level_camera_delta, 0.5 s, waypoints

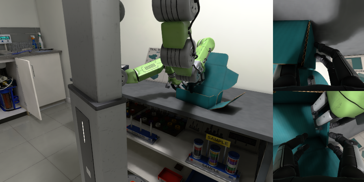R 357 323 1066, -12 95 30, -60 -31 74, 56, tips 18 -36 146, 18 36 147, -18 36 147, -18 -36 146. L 296 385 1086, 47 81 35, -60 0 80, 8, tips 18 -6 144, 18 -30 146, -18 -28 146, -18 -5 144. Base. Camera 421, 0 34 94, 100 0 0

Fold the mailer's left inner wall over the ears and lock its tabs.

R503501498500500500501t500501500i500501500m500500500r500500500 L502501498500500500499t500499499i500501500m500506498r500497498 B494524513
